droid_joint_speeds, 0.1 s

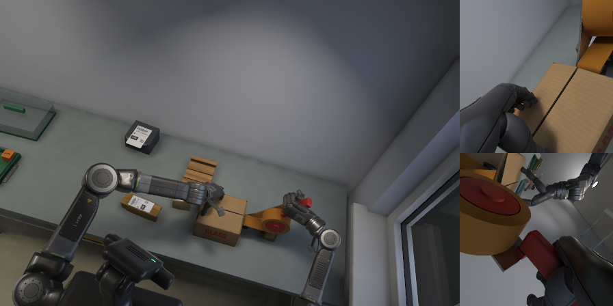R joints 42 55 -8 76 128 -63 -147, 606 -395 273, 96 25 -10, -25 97 8, 1, tips 6 15 123, 14 29 75, 5 31 76, -9 28 73, -19 29 71. L joints 109 -1 -112 77 74 -50 65, 552 -133 132, 1 0 -100, -91 42 -1, 84, tips 14 2 125, 21 -96 126, 4 -96 125, -13 -98 122, -27 -95 107. Torso joints 244. Base. Camera -202 -169 1387, 63 2 -77, 22 -96 16

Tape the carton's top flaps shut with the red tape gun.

[0.31, 0.09, -0.15, 0.07, -0.22, -0.02, 0.24, 1.00, 0.000, 0.000, 0.000, 0.000, 0.000, 0.000, 0.000, 0.000, 0.000, 0.000, 0.000, 0.000, 0.000, 0.000, 0.000, 0.00, 0.00, 0.00, 0.00, 0.00, 0.00, 0.00, 0.31, -0.002, 0.016, 0.000, 0.000, 0.000, 0.000, 0.000, 0.000, 0.000, 0.000, 0.000, 0.000, 0.000, 0.000, 0.000, 0.000, 0.000, 0.000, 0.00]
